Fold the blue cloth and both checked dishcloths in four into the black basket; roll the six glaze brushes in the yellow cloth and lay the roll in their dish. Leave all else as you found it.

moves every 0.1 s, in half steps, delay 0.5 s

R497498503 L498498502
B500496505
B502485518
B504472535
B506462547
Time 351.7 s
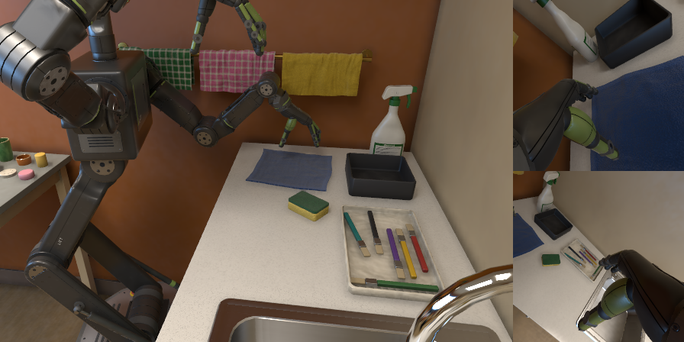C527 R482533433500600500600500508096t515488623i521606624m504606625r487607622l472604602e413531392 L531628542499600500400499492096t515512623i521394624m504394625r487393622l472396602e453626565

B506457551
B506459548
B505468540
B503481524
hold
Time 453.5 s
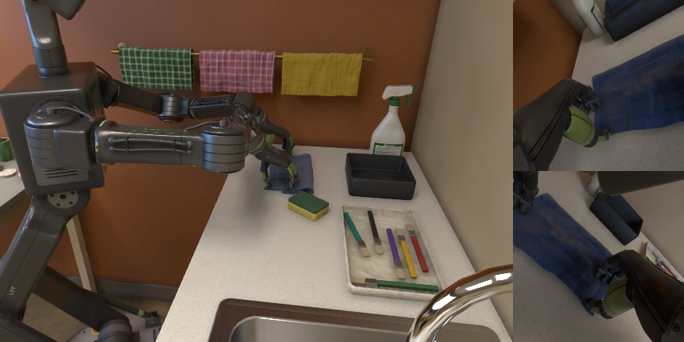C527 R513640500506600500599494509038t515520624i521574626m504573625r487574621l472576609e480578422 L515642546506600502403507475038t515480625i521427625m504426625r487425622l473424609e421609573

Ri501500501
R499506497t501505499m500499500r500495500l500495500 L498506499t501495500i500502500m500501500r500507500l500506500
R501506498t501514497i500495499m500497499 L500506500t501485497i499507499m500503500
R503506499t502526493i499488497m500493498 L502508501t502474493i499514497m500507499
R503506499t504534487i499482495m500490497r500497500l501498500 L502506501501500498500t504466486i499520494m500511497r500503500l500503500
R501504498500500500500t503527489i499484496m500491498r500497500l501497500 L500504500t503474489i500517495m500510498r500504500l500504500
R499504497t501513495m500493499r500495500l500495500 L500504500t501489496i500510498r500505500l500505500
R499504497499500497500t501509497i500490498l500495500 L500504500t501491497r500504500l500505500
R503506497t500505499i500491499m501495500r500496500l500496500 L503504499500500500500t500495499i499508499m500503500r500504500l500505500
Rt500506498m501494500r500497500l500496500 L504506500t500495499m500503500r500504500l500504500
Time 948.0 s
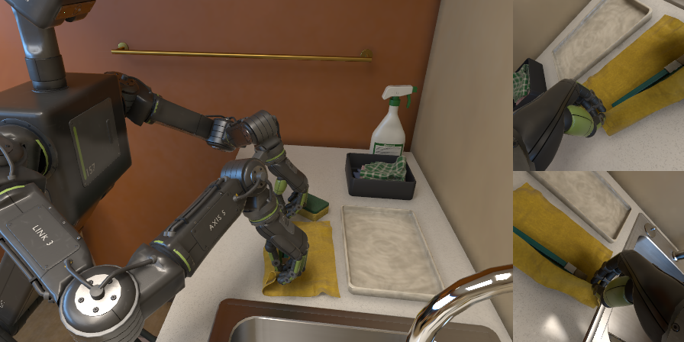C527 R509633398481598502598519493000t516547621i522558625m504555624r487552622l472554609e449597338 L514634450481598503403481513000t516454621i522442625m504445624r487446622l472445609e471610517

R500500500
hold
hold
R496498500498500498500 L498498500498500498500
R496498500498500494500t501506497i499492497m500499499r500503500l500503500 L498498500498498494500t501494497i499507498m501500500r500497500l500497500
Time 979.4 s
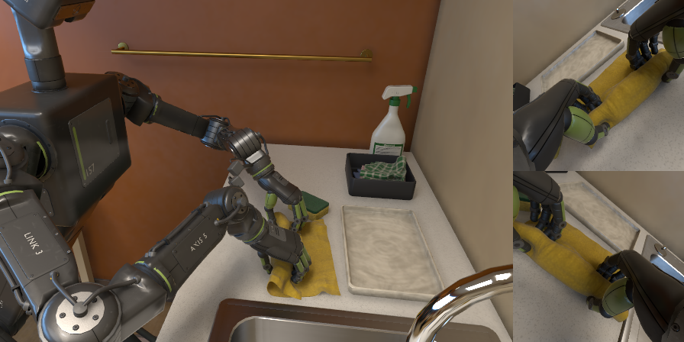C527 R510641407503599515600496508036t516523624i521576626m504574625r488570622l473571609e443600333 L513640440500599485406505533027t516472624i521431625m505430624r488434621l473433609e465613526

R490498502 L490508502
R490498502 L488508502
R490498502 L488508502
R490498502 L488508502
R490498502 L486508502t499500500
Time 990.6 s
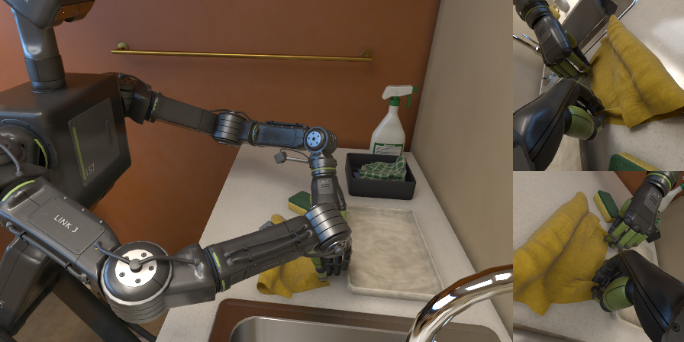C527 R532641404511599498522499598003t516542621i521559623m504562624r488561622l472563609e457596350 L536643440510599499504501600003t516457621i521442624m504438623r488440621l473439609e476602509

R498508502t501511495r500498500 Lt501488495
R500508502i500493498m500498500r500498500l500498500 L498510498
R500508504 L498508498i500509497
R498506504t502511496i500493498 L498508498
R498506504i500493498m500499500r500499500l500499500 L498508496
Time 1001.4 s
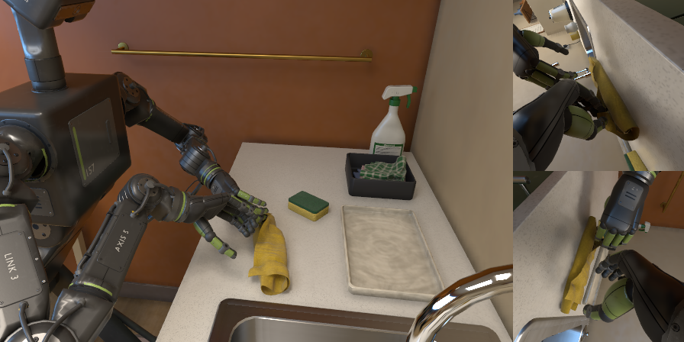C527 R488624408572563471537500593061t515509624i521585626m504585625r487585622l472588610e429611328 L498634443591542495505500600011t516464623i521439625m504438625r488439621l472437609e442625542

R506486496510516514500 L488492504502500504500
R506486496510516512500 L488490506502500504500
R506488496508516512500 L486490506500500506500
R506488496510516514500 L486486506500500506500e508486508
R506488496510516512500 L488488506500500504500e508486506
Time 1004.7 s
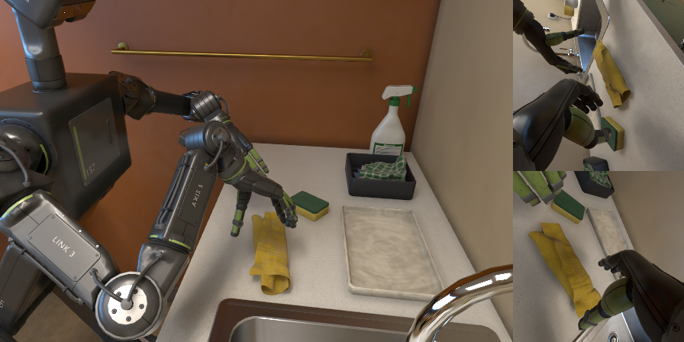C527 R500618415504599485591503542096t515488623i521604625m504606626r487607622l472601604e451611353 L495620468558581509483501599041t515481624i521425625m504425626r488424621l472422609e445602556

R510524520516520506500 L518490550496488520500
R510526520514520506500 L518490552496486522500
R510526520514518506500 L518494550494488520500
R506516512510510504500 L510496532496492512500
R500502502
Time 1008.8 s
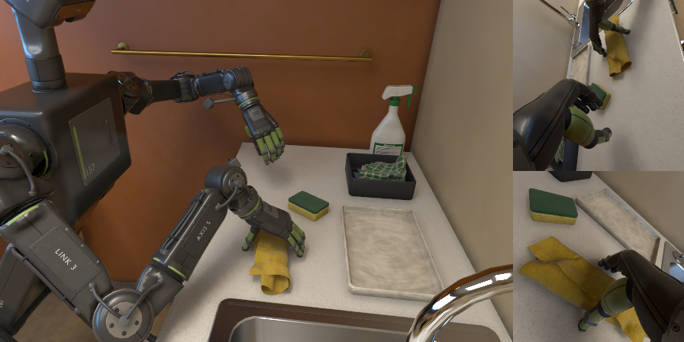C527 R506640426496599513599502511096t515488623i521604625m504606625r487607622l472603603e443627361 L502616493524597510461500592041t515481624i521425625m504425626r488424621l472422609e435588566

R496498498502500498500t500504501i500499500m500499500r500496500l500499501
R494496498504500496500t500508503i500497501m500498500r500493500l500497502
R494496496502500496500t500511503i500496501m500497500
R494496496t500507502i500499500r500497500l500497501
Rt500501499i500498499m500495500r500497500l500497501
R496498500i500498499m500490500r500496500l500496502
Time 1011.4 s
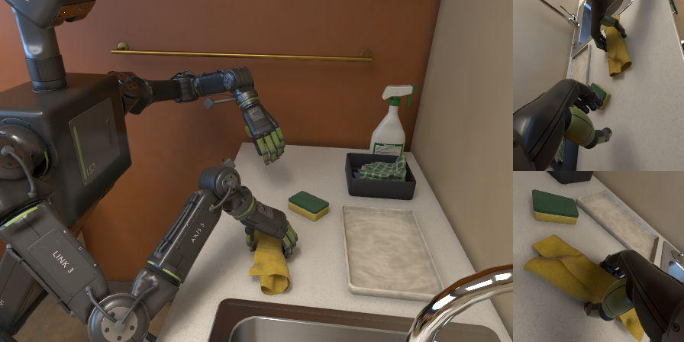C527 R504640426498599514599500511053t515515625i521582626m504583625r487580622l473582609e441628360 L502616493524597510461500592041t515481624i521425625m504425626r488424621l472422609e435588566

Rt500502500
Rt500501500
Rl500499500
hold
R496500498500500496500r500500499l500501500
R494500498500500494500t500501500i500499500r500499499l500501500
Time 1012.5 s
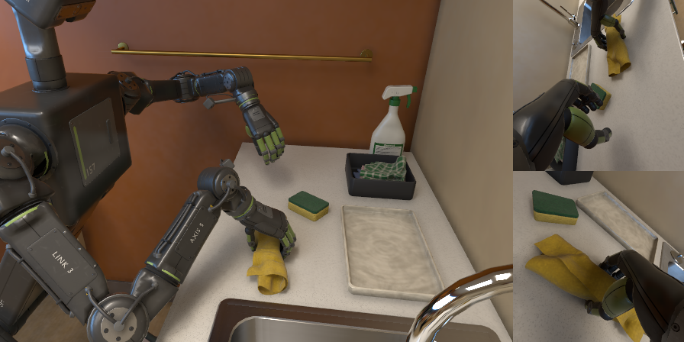C527 R503640426500599514599499512046t515516624i521579626m504577625r487574622l472575609e441628360 L502616493524597510461500592041t515481624i521425625m504425626r488424621l472422609e435588566

hold
hold
hold
hold
R498500498
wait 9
R498500498498502498500m500498500
R500502498496502496500t500506499i500496500m500499500r500501500l500502501
R498502500494500496500t500499500i500500499m500503500r500505500l500507501
R498504500494500498500t500496500i500502500m500504500r500507499l500509500
R498504500494500498500t500496500i500502500m500504500
Rt500496500i500502500
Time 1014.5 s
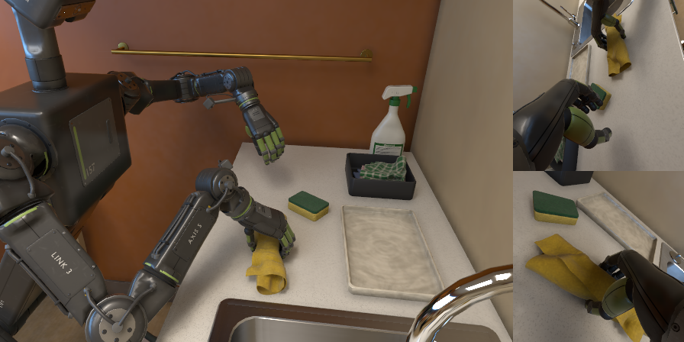C527 R503640426501599514599498512045t515517625i521578625m504576625r487574622l472574609e440629359 L502616493524597510461500592041t515481624i521425625m504425626r488424621l472422609e435588566

R498502498498500500500i500501500
hold
Rt500497500
Rt500496500
hold
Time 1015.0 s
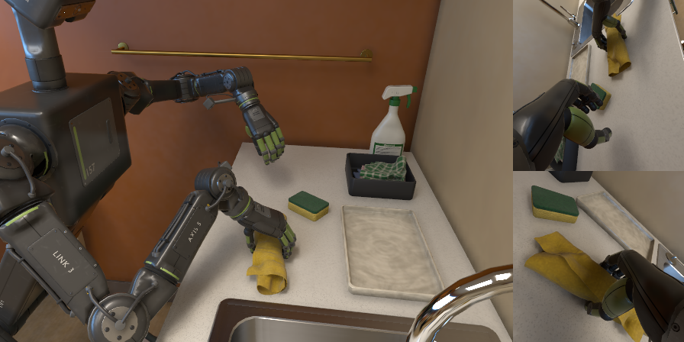C527 R504641426503600509599496511050t515515624i521580625m504580625r487580621l472582609e441629360 L502616493524597510461500592041t515481624i521425625m504425626r488424621l472422609e435588566

hold
Rt500502500i500499500r501495500l500495500
Rt500507500i500496500m500498500
Rt500512499i500494500m500497500
Rt500512499i500494500m500497500r500498500l500498500
Rt501511499i500494500m500497500r500497500l500497500
Rt501511498i500493499m500497499
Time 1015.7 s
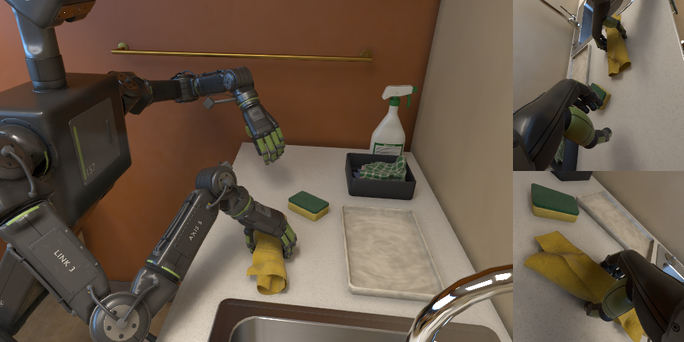C527 R504641426503600508599496511052t515513624i521581625m504581625r487581621l472583609e441628360 L502616493524597510461500592041t515481624i521425625m504425626r488424621l472422609e435588566

Rr500497500l500497500
Rt501512498i500493499m500497500
Rm500498500
hold
hold
hold
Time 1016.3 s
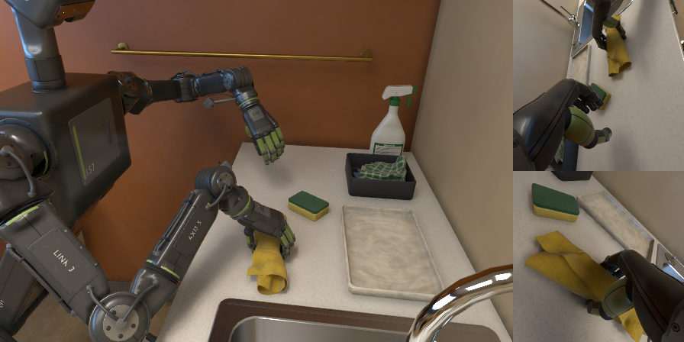C527 R503641426503600508599496511045t515517624i521579625m504577625r488575621l472576609e441628360 L502616493524597510461500592041t515481624i521425625m504425626r488424621l472422609e435588566

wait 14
R496500500498502500500t501511499
R494498500498502504500t500504500i499498500m500502500r500503500l500505500
R494496498500502510500t500496500i500503500m500505500r500507500l501509500
R496492498500502514500t500494500i500504500m500506500r500508500l501510500
R496490498498500520500t500490500i500507500m500508500r500508500l501508500
R498490500498500526500t500494500i500505500m500505500l500504500e534470510
R500488500498500528500t500495500i500504500m500504500r500504500l500503500e540458504
R502488498498500526500m500503500r500503500e538454502
R502488500498500526500l500502500e534454504
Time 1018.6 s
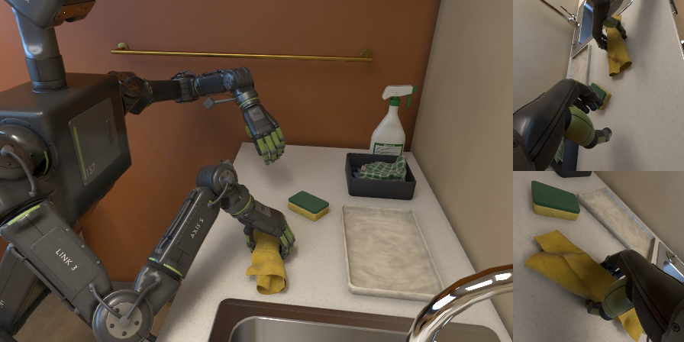C527 R503641426499600507600500510047t515517624i521579625m504578625r488578622l472579609e442628361 L502616493524597510461500592041t515481624i521425625m504425626r488424621l472422609e435588566

R504490500498500528500m500500501e534454508
R506490500498498526500e532454510
R506492500498500526500t500502500i500499500r500497500l500498500e530456512
R508492500498500526500t500501500m500499500r500499500l499500500e528456514
R508492500498500524500l500501500e524458516
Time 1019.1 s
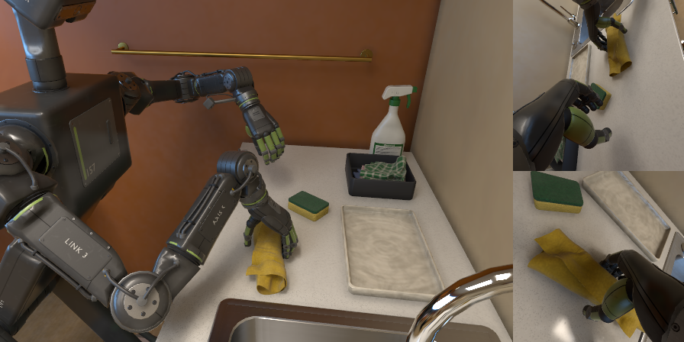C527 R502639426478597505597521509063t515508624i521586625m504586625r488586622l473589609e451619364 L502616493524597510461500592041t515481624i521425625m504425626r488424621l472422609e435588566

R504494498500500514500l500501500e514476512
R500498498500500504500l500501499
Rl500501499
Rl500501499
Rt500501500r500496500l499500499
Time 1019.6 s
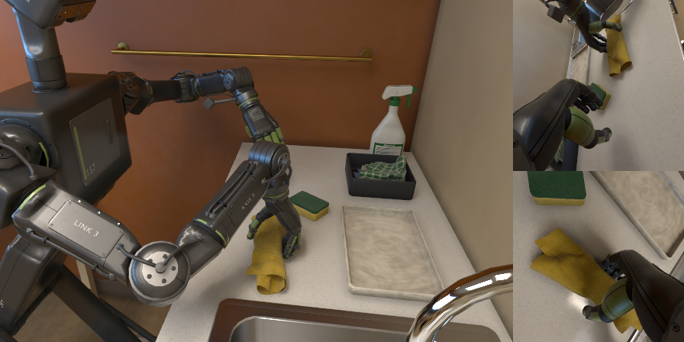C527 R503637426451587502587548508064t515507624i521586625m504587626r488586622l473586610e459607366 L502616493524597510461500592041t515481624i521425625m504425626r488424621l472422609e435588566

R498498498502500494500t500506500i500497500m500498499r500494500l499498499e500496490
R496498496502500490500t500505500i500495500m500495500r500496500l499502499e496496480
R496498496502500486500t500504500i500498500m500498500r500497500l499499498
R498502498502500486500t500503500i500496500m500496500l500500499e496496480
R498504498502500490500t500503500i500498500m500499500r500496500l500496499
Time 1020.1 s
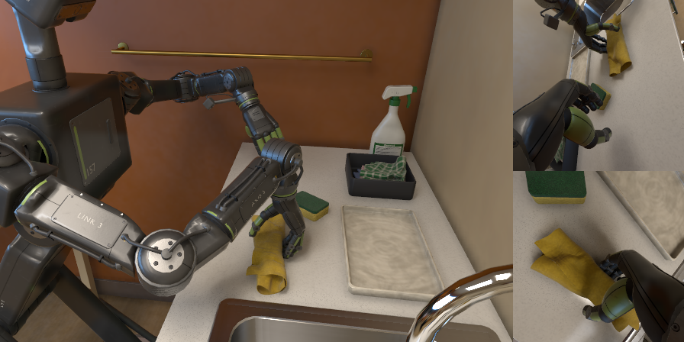C527 R504636426446584501584554508063t515507624i521586625m504586626r488586622l474585610e461604368 L502616493524597510461500592041t515481624i521425625m504425626r488424621l472422609e435588566

R500500498500500494500t500507500i500496500m500498500l500497500
R502500500t500501500i500499500r500496500l500496500
R502500500t500505500i500497500m500497500r500497500l500497500
R502500498t500501500i500495500m500495500l500498500
Ri500496500m500495500
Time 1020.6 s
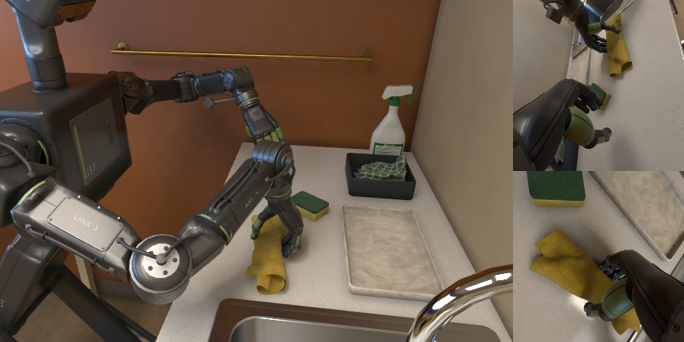C527 R504637426454589503588546509054t515513624i521582625m504583625r488581622l473582609e460603363 L502616493524597510461500592041t515481624i521425625m504425626r488424621l472422609e435588566

R500498498t500503500m500499500r500497500l500497500
Rt500509499i500496500m500499500r500496500
Rt500511498i500495499m500498499l500497500
Rt500509498i500495499m500497499r500497500l500497500
Rt500506499i500495499m500496499r500497500l500497500
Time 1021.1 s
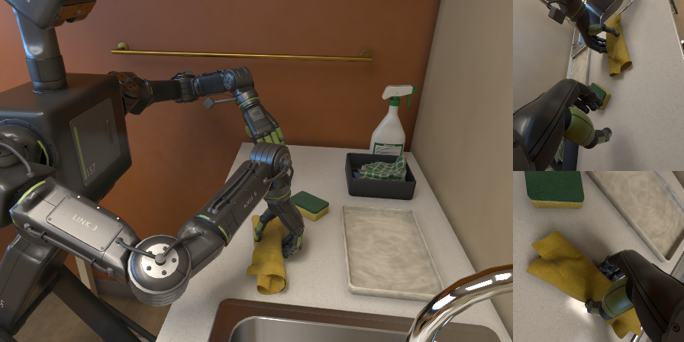C527 R505638426456590502590544509044t515519624i521577625m504578625r488576622l473577609e460603362 L502616493524597510461500592041t515481624i521425625m504425626r488424621l472422609e435588566

Rm500497500l500497500
Rt500503500i500497500r500498500
Rt500503500i500497500m500498501r500498500l500498500
Rt500504500i500496500m500498500r500497500l500498500
Rm500497500l500497500
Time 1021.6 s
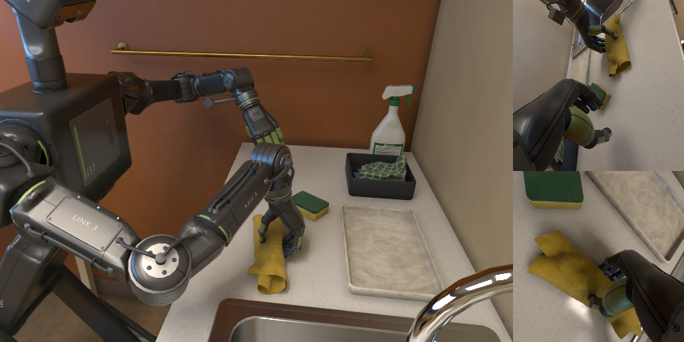C527 R506638426456590502590544509029t515528623i521572625m504574625r488571622l472574609e460603363 L502616493524597510461500592041t515481624i521425625m504425626r488424621l472422609e435588566

Rt500505499i500495499r500497500l500497500
Rt500505499i500495499m500497500r500497500l500497500
hold
Rr500498500l500498500
Rt501506499m500498500r500498500
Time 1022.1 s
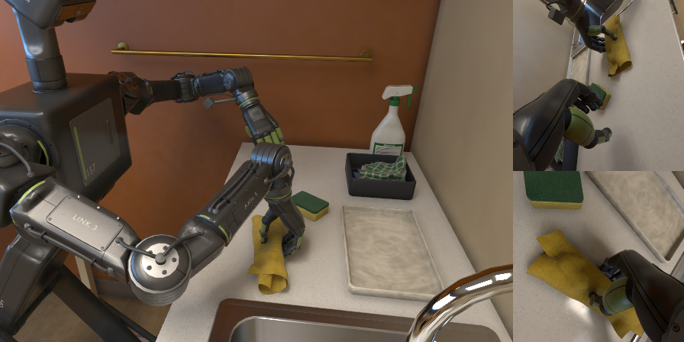C527 R506637426456590502590544509023t515531623i521569625m504571625r488568622l472570609e460603363 L502616493524597510461500592041t515481624i521425625m504425626r488424621l472422609e435588566

Ri499496499
Rt501508498i499495499m500498499r500498499l500499500
R496494498502502496500t501509497i500495499m500497499r500497499l500498500
R494492498502502492500
R492490498502500490500
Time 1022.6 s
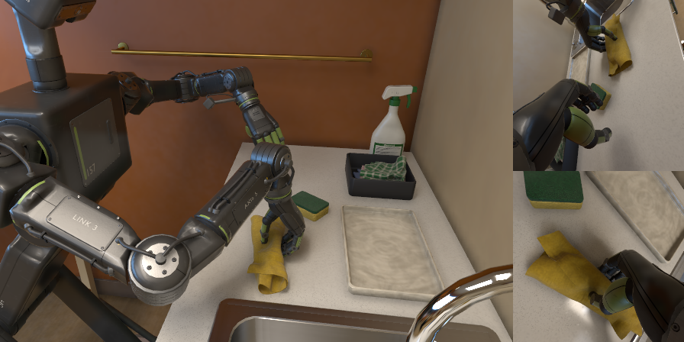C527 R506637426456590502590544509020t515532623i521567625m504568625r488565622l472566609e460603363 L502616493524597510461500592041t515481624i521425625m504425626r488424621l472422609e435588566

R492488498502500488500
R492488498502500488500m500498500
R492488498500500488500i500496500
R490488498500500488500
R490488498502500488500t500503500m500499500r500498500l500499500
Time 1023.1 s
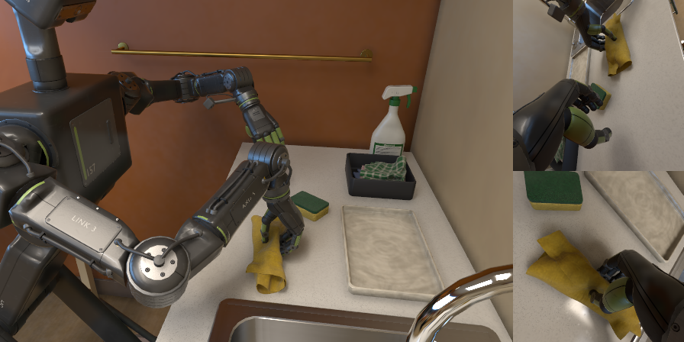C527 R505637426459591504591541508014t516536623i521563624m504566624r488563622l472564609e459604361 L502616493524597510461500592041t515481624i521425625m504425626r488424621l472422609e435588566

R492490498502500488500t500503500i499497499m500498500l500498500
R494490496500500488500i499496499r500498500
R494488498500500488500t500504499m500498500r500498500l501498500
R492488498502500488500i500496499r500498500
R492490498502500488500t500504499m500498500r500498500l500498500
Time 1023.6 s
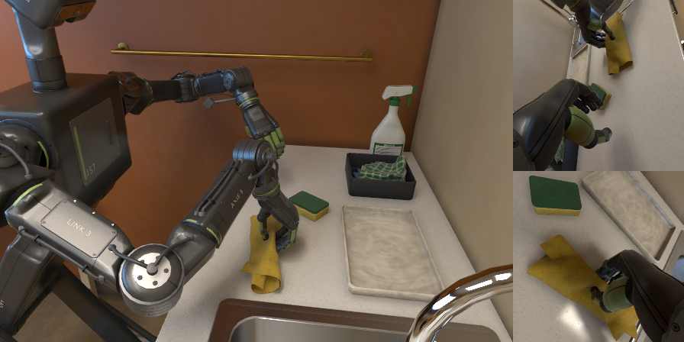C527 R504634426469595504595530509006t517541621i521561625m504563624r488562621l472563609e458604358 L502616493524597509461500592041t515481624i521425625m504425626r488424621l472422609e435588566

R494490498502500486500i500496499r500498500
R494490498502500486500
R494490498500500488500t500504499m500498499l500499500
R494488498500500488500t500505499i500496499r500499500
R494488498502500488500i500495499
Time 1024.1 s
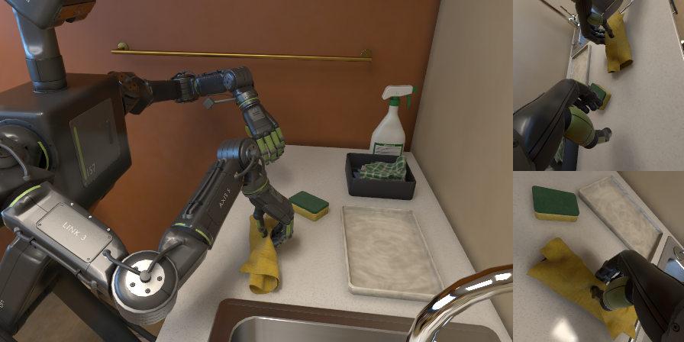C527 R503632426480598505598519509003t516542622i520559624m504561625r488559621l473561609e456605355 L502616493524597510461500592041t515481624i521425625m504425626r488424621l472422609e435588566

R496492498502500492500t500505498r500498500l500499500
Rt500505498m500498500
Rt500506498i500494498l500498500
hold
Rr500499500
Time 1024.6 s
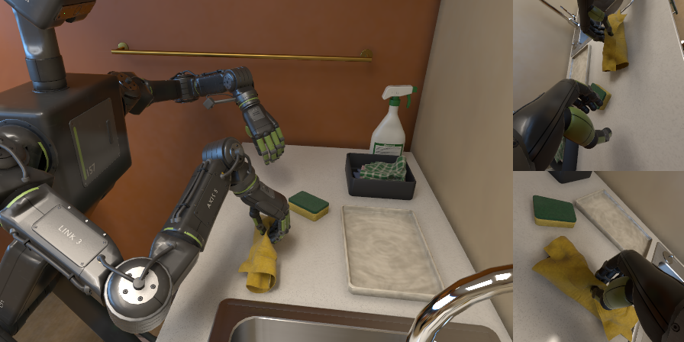C527 R502630426492600506599507510001t516543622i521559625m504559624r488557622l472559609e454606352 L502616493524597510461500592041t515481624i521425625m504425626r488424621l472422609e435588566

Rm500498500
hold
Rt501513495i499490497m500496499r500499500
Rt502518492i499488496m500495498l500499500
Rt502519491i499487495r500499500
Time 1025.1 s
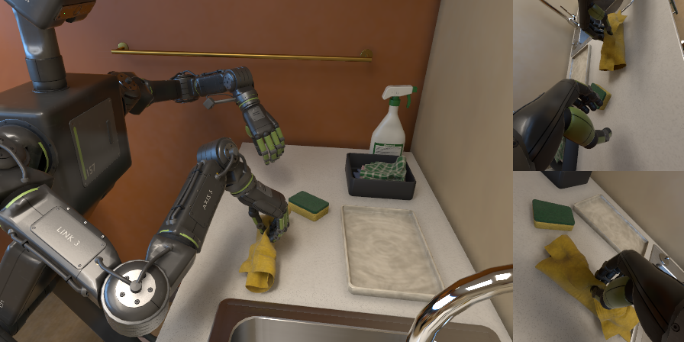C527 R502629426496600507599504510000t516543622i521558625m504558624r488555622l472557609e454606351 L502616493524597510461500592041t515481624i521425625m504425626r488424621l472422609e435588566

Rm500495497r500499500
R496496498r500499500
R496492498498500498500
R498490496
R498490498500500498500
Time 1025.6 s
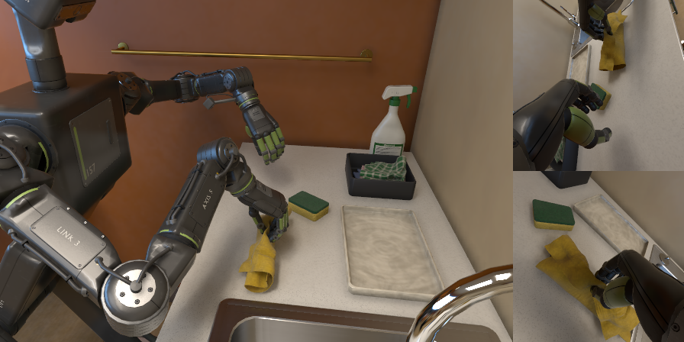C527 R502629426496600507599504510000t516544622i521558625m504557625r488554622l472556609e454606351 L502616493524597510461500592041t515481624i521425625m504425626r488424621l472422609e435588566

R498490498i500486495
R498490498500500496500
R498488498500500496500
R498488498m501496499l501499500
R498490498500500498500
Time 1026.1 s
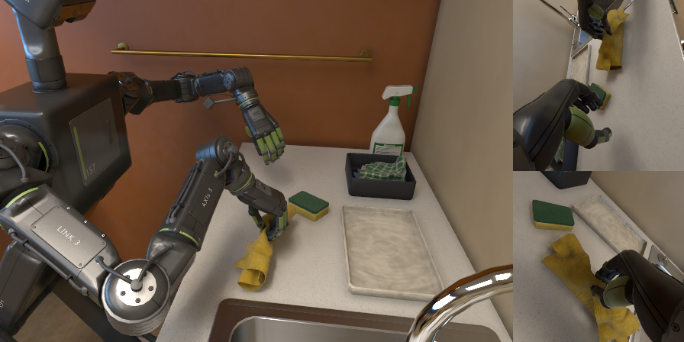C527 R502628426497600506599503510000t516544622i520558625m504556624r488553622l472555609e454606352 L502616493524597510461500592041t515481624i521425625m504425626r488424621l472422609e435588566

R498490498500500496500r500499500
R498490498t501519491
R498488498502500496500
R498488500
R500490498500500498500m500496498
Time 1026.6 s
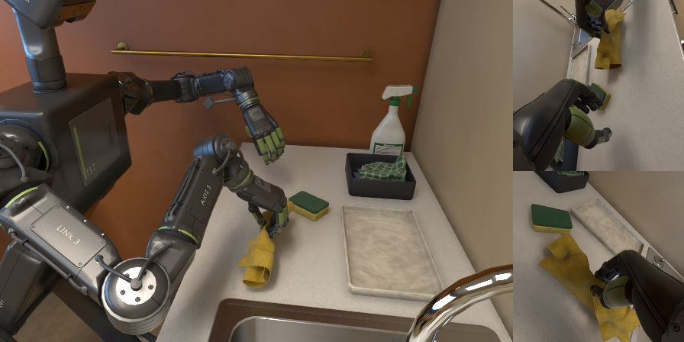C527 R502626426499600506600501509000t517544622i521558625m504556624r488553622l472555609e454605351 L502616493524597510461500592041t515481624i521425625m504425626r488424621l472422609e435588566

R500492498500500498500
hold
R498496498
hold
hold
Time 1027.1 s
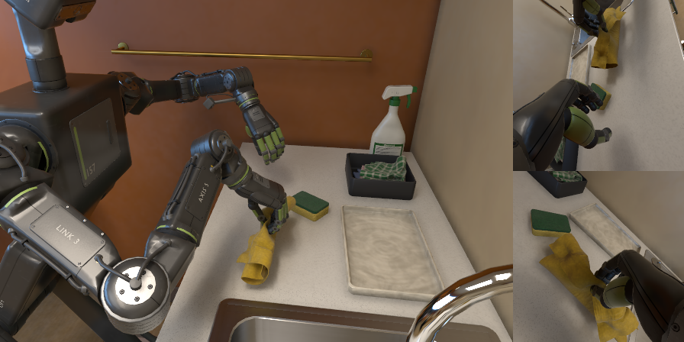C527 R502624426502600507600497510000t517544622i522558625m504556624r488552622l473555609e454605351 L502616493524597510461500592041t515481624i521425625m504425626r488424621l472422609e435588566

hold
hold
hold
hold
R506486498500500498500
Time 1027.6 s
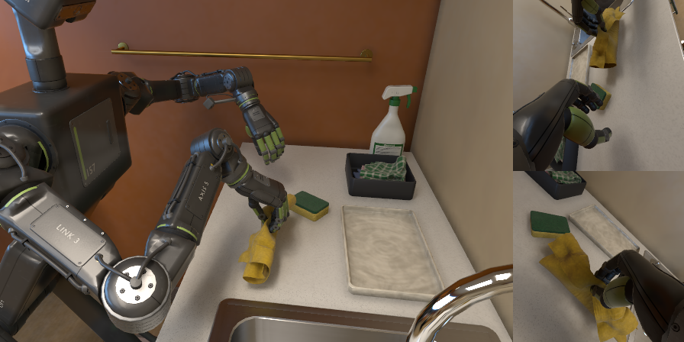C527 R503623426503600507599497510000t517544622i522558625m504556624r488552622l473555609e454604351 L502616493524597510461500592041t515481624i521425625m504425626r488424621l472422609e435588566

R516474498
R520470496500498496500e510476502
R520472496
R522476496500498496500
R522480498
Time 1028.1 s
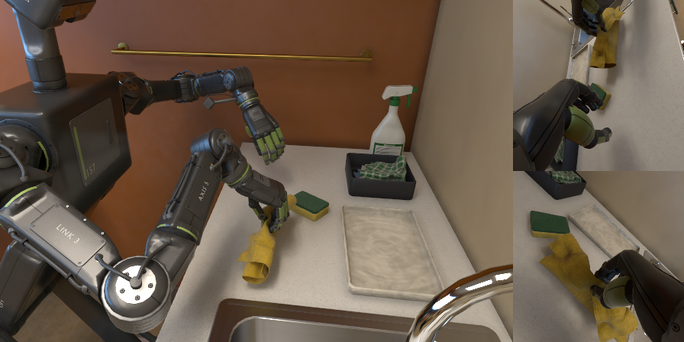C527 R503623426503600507599497510000t517544622i522558625m504556624r488552622l473555609e454604351 L502616493524597510461500592041t515481624i521425625m504425626r488424621l472422609e435588566

R524484496502500496500
R524488496502500496500
R526492496500500496500
R526494496500498496500
R528494498500498496500
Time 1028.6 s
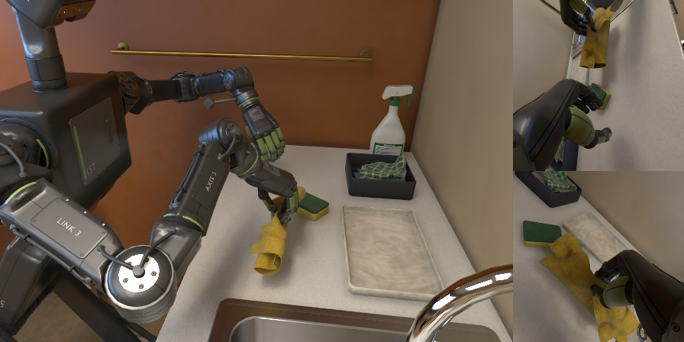C527 R509617425505600507599494511000t517544622i522558625m504556624r488552622l473555609e457600352 L502616493524597510461500592041t515481624i521425625m504425626r488424621l472422609e435588566

R528492498500500496500
R528494498502500496500
R530494498502500496500
R530494498500500496500
R530494498500498496500
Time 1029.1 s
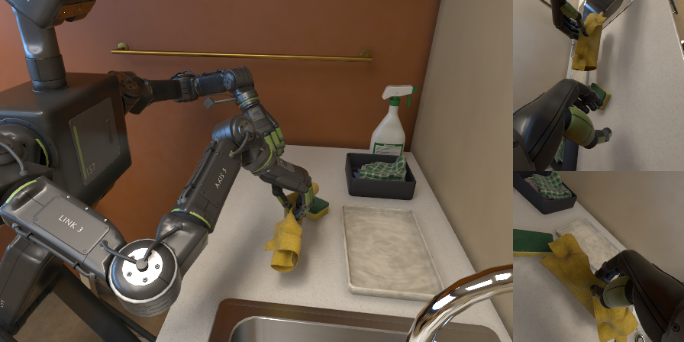C527 R517614425508599508599491512000t517544622i522558625m504556624r488552622l473555609e458598353 L502616493524597510461500592041t515481624i521425625m504425626r488424621l472422609e435588566

R530496498502498496500
R530496498502500496500
R530496498500500496500
R530496498500500496500
R528498498500500496500
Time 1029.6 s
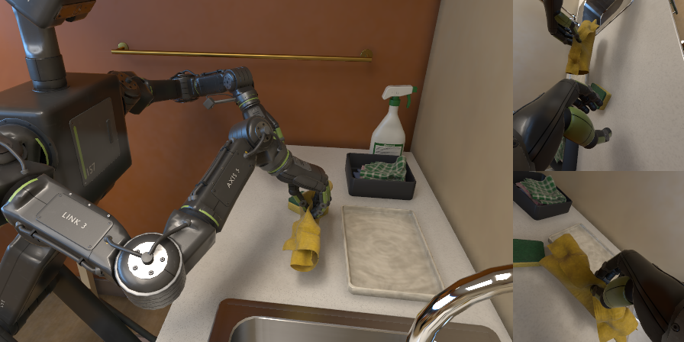C527 R526613425511599508599488512000t517544622i522558625m504556624r488552622l473555609e459597355 L502616493524597510461500592041t515481624i521425625m504425626r488424621l472422609e435588566

R528496500500500496500
R530496500500500496500
R530498500502500496500
R530498500502498496500
R530498500e508488514
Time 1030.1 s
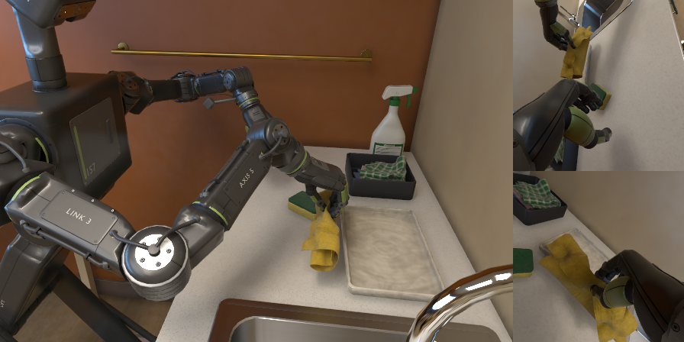C527 R535613425514599509598485513000t517544622i522558625m504556624r488552622l473555609e461596358 L502616493524597510461500592041t515481624i521425625m504425626r488424621l472422609e435588566

R528498502500500498500
R528498502500500496500
R530498502
R530500502
R528500500502500496500
